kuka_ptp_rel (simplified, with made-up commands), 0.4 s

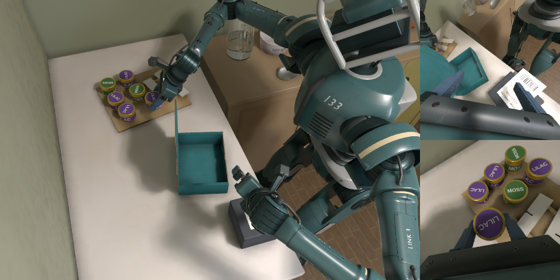R joints 83 64 -92 114 50 -70 -106, 524 -306 72, 56 -13 -82, -24 -97 -2, 58. L joints 78 69 -71 122 -53 71 -100, 337 146 174, -19 -69 -70, -57 66 -49, 110. Torso joints 383. Base. Camera 589 530 961, -19 -56 -80, -96 27 4

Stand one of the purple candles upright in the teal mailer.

R: PTP_REL {A1 5.88, A2 1.24, A3 5.05, A4 13.09, A5 2.80, A6 -13.08, A7 7.60}
R: GRIP(46.3)
